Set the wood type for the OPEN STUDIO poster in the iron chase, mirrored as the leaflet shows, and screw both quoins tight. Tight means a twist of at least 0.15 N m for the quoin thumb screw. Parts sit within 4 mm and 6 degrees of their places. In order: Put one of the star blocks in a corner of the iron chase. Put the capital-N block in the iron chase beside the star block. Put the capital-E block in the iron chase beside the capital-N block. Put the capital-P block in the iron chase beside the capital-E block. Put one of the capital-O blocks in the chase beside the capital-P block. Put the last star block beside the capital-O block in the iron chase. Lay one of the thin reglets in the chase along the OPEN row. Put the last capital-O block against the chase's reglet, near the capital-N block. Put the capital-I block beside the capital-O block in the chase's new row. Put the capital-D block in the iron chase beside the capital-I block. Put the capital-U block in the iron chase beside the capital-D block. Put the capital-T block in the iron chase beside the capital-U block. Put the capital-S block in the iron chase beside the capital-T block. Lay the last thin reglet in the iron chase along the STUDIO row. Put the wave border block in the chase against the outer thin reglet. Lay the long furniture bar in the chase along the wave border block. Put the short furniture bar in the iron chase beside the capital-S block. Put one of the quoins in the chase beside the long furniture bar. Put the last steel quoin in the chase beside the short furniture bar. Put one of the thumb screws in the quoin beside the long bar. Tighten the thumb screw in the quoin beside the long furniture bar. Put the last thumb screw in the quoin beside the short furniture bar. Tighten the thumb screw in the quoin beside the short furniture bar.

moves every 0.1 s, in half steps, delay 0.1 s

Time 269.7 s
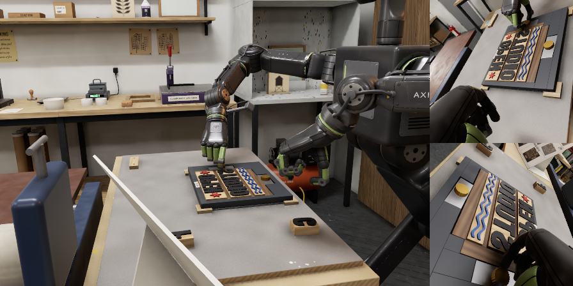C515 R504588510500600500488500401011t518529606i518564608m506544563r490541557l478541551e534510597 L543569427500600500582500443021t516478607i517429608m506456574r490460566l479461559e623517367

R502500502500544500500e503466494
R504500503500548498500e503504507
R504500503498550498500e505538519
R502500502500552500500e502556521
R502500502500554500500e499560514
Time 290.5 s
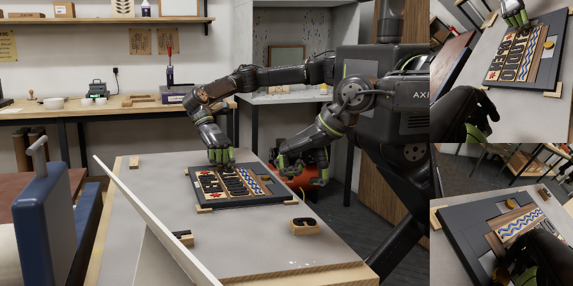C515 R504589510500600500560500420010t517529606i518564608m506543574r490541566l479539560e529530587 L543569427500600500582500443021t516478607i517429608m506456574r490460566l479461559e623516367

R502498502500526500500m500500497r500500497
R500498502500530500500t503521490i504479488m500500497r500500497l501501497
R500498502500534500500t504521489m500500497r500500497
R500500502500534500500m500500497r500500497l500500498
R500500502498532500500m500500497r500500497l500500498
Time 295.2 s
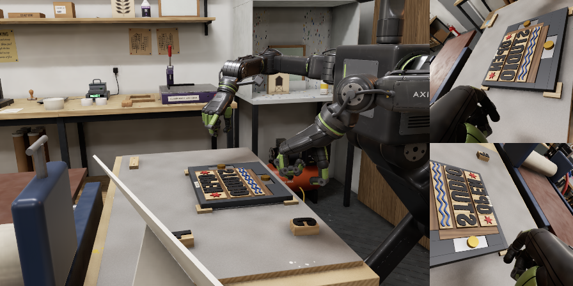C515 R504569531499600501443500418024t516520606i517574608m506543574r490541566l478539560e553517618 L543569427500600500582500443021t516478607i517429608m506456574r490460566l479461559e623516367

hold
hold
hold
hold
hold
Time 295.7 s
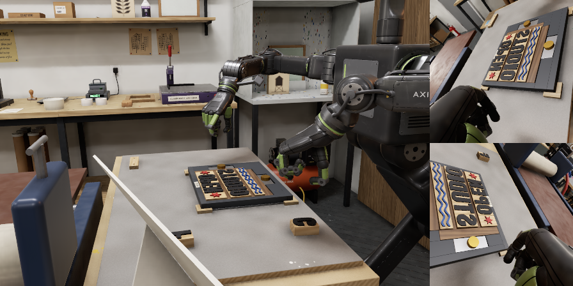C515 R505569531499600500443500418024t516520606i517574608m506543574r490541566l478539560e554517618 L543569427500600500582500443021t516478607i517429608m506456574r490460566l479461559e623516367

hold
hold
hold
hold
hold
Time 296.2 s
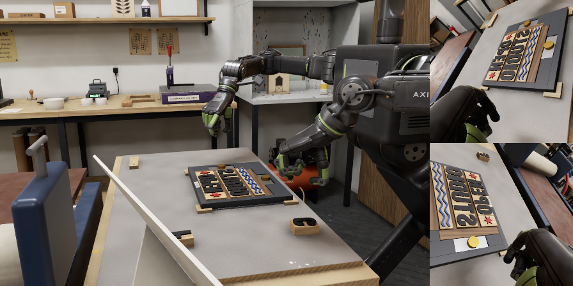C515 R504569531499600500443500418024t516520606i517574608m506543574r490541566l478539560e554517618 L543569427500600500582500443021t516478607i517429608m506456574r490460566l479461559e623516367

done
